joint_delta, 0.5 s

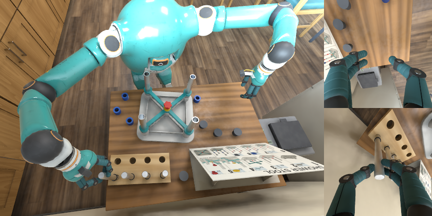R joints 74 84 -14 90 90 -94 -98, 584 -403 228, 32 19 -93, -51 86 0, 12, tips 0 -15 144, 12 15 146, -12 14 146. L joints 111 92 -63 116 -75 96 -158, 460 300 198, -1 1 -100, -87 49 1, 49, tips 0 34 145, 12 -32 146, -12 -32 146. Torso joints 314. Base. Camera 669 -243 787, -40 20 -89, 38 92 4

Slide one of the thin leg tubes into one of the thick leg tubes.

R533585541583607440580488t500518491i500485494m500485494 L503501502500502503500501t500500500i500500500m500500500 T497 B500500500
